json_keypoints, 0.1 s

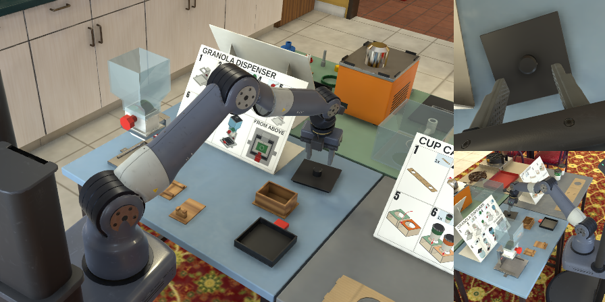R 690 -249 87, 26 1 -97, 8 -100 1, 54. Base. Camera -583 -626 991, 72 39 -57, 50 -86 4
{"arm": {"points": [659.2, -251.0, 203.2, 687.1, -212.3, 87.0, 692.7, -286.3, 87.4]}, "base": [0.0, 0.0, 0.000]}

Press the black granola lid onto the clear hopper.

{"arm": {"points": [658.8, -251.2, 203.2, 686.8, -212.5, 87.1, 692.4, -286.5, 87.5]}, "base": [0.1, 0.2, 0.000]}
